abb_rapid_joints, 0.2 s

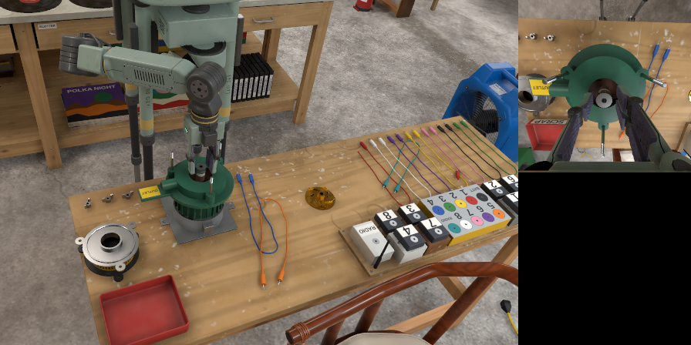R joints 87 109 -65 124 -60 99 -137, 554 -112 189, 0 0 -100, -2 100 0, 38. Torso joints 614. Base. Camera 1357 -430 998, -62 38 -69, 41 90 13
MoveAbsJ [86.7,109.0,-65.2,123.9,-60.3,98.6,-137.4], vmax, fine, tool0;
g_MoveTo 38.2;
Set_torso [614.1];
Set_base [0.0,0.0,0.0];

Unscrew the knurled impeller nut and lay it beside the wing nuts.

MoveAbsJ [88.4,112.7,-66.6,123.7,-58.2,95.4,-108.6], vmax, fine, tool0;
Set_torso [612.7];
Set_base [0.1,0.0,0.0];
